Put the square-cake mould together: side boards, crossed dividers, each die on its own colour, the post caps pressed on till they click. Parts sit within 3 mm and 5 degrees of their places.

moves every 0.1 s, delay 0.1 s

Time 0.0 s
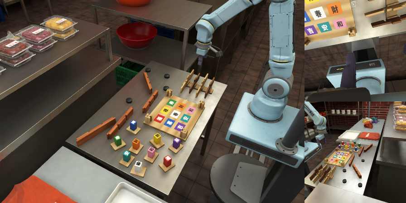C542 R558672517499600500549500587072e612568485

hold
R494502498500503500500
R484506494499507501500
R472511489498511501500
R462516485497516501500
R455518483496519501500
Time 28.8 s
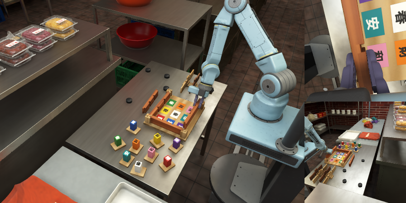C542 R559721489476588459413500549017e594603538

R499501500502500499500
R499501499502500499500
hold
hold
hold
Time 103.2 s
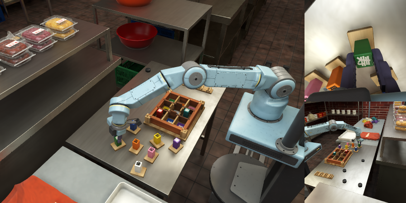C542 R459726436492599494442500581025e538649458

hold
hold
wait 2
R500488500
R501475502
R509466510500499500500
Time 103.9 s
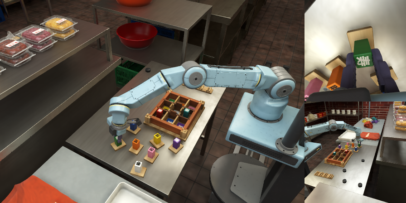C542 R459721436491599494442500581025e538645459

R519466520500497500500
R529471531500495500500e517446534
R535481537500494500500
R537488540500494500500
R538491540500493499500
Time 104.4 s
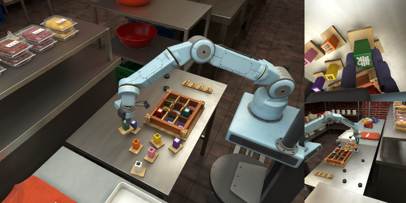C542 R472709450491599493436499577025e547618475

R539493541500493499500
R538495540500493500500
R538495540500493500500
R538497541500494500500
R538498540500494500500
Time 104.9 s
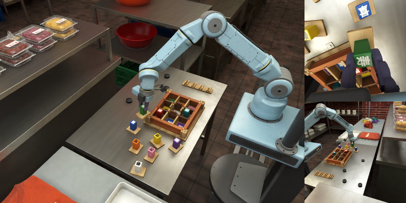C542 R493706473492599493426499568025e560603493

R538498539500493500500
R538499540500493499500
R538500541499493499500
R537501540499494500500
R536501538500494501500
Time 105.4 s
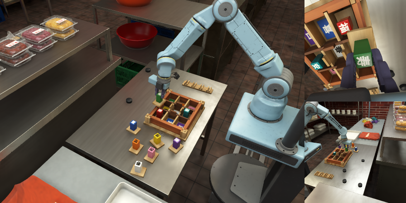C542 R513705495493599491418500558025e574596509

R533503535500494500500
R527503529500495500500
R519504521500497500500
R513504513500498500500
R506503506
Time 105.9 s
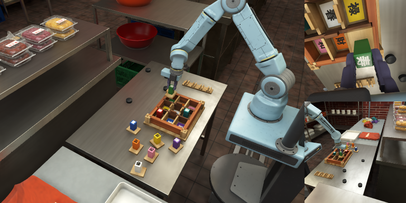C542 R528707511493599491414499550025e583594519

R502501502
hold
hold
R500508499
R500517499501500499500
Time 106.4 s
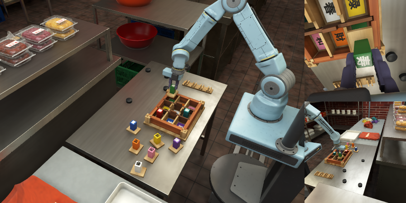C542 R529709512493599491413499550025e583595519

R500522499
R500522500500500500500
R500521500
R500519500
R500514500
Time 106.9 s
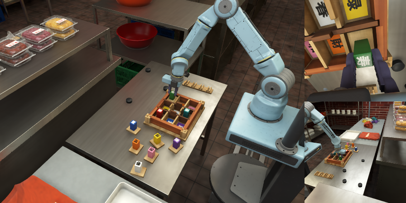C542 R529721512494599491413499550025e576602520

R500511500
hold
R500502500
hold
R500500500
R500500500500500500510
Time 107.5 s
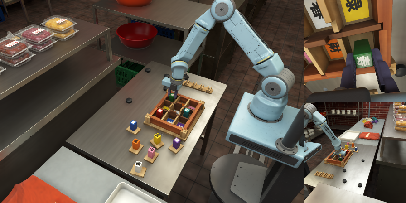C542 R529724512494599491413499550025e574603520

R500500500500500500509
hold
hold
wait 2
R501499500
R501496499
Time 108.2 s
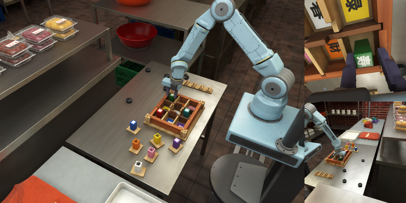C542 R529724512494599491413499550034e574603520

R501487499
R500479498
R497475488500501500500
R493476475501503499500
R489484461501506498500
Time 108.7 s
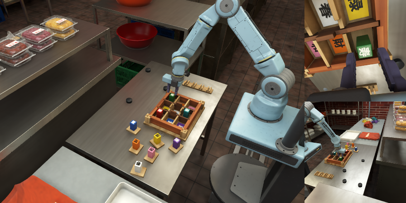C542 R528714508494599492414499551034e578596515

R487493454501507498500
R487498452502507498500
R487498451502507498500
R487499451502507498500
R487501451502507499500
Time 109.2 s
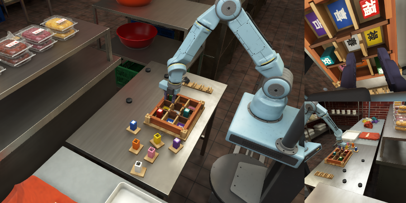C542 R521711480497600495422501563034e569594494

R487502450501507499500
R487502451501507499500
R487503453502507498500
R487503454502507499500
R489504459501506499500
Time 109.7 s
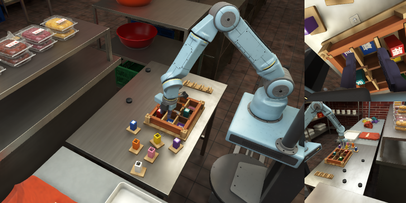C542 R514712453499600499431500573034e562597473

R491505466501505499500
R493505476501503500500
R496505485501502500500
R498503494
hold
